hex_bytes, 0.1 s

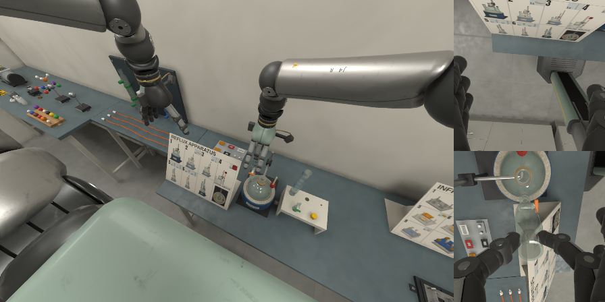R 125 468 375, -3 100 -6, -41 -7 -91, 16, tips 0 -18 144, 23 78 145, 0 16 146, -23 82 144. L -204 341 402, 0 100 0, 90 0 -43, 126, tips 0 76 145, 23 -74 147, 0 -74 147, -23 -74 147. Base. Camera 829, 0 77 64, 100 0 0

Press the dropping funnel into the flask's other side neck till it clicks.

8047FD81D800800800FCF800800800800800800800800800800800800800800800800800800000800800800800800800800800800800800800800800800
